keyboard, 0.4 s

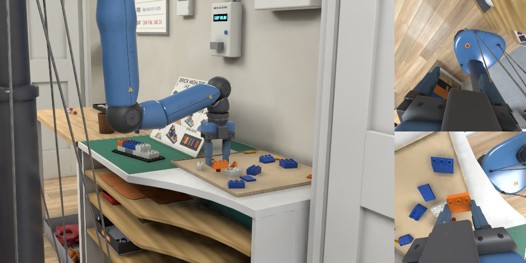R 66 384 1480, 0 100 0, -94 0 -35, 46. L -573 352 1534, -2 100 -8, 90 -1 -43, 94. Base. Camera 451, 0 19 98, 100 -1 0

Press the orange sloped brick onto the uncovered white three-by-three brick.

R> a1 r2 w1 q1 x10
